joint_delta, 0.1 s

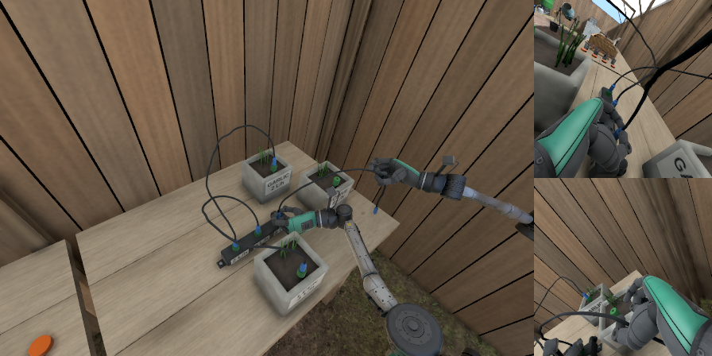R joints 66 52 -47 110 -150 45 -60, 666 -135 207, 54 77 -33, 82 -57 2, 14, tips 17 26 106, 17 68 108, 6 43 74, -10 40 66, -21 39 60. L joints 85 -4 -74 31 -8 -82 172, 796 147 80, 93 17 -34, 18 -98 0, 0, tips 18 -37 104, 19 -53 107, 7 -45 62, -10 -43 56, -22 -42 51. Torso joints 183. Base. Camera 447 497 722, 54 -47 -70, -61 -79 5

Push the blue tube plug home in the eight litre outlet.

R502497499495501500497501t500500500i500500500m500500499r500500500l500500500 L497479497455498524510500t501484492i503514491m500500500r500500500l501500500 B500500500
